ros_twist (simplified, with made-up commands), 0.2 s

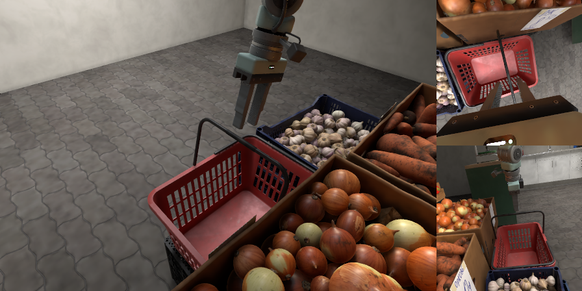R 535 -297 709, -20 -17 -97, -74 -62 26, 40. Base. Camera 451 -790 1047, 4 77 -64, 100 -4 1

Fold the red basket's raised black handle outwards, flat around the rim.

twist: {linear: {x: -0.016, y: -0.012, z: -0.059}, angular: {x: 0.00, y: 0.00, z: 0.00}}
gripper: {position: 0.040}
cmd_vel: {linear: {x: 0.000, y: 0.000}, angular: {z: 0.00}}
